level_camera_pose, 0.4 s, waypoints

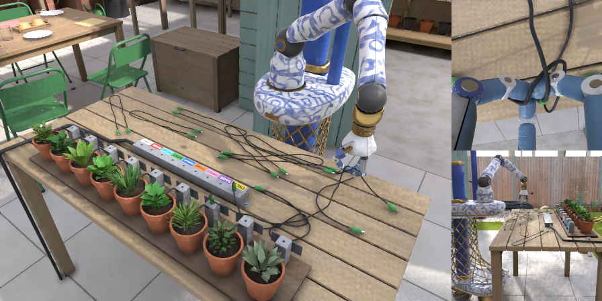R 373 652 781, 1 100 -1, -15 1 99, 0, tips 0 -2 132, 8 6 131, -8 5 132. Base. Camera 736, -1 58 81, 100 1 0
R593663445501600499485501599000t500500500i500500500m500500500 B500500500

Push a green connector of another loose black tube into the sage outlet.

R581674455501600499485501599000t500506496i494496496m508494494
